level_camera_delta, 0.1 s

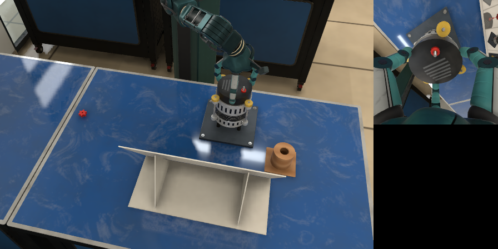R 146 791 794, 1 100 -1, -95 1 -32, 105, tips 0 -61 153, 52 30 152, -52 30 152. Base. Camera 981, -1 78 63, 100 1 0

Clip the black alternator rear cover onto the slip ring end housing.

R499512501501500501485t500535495i453466484m549472484 B500500500
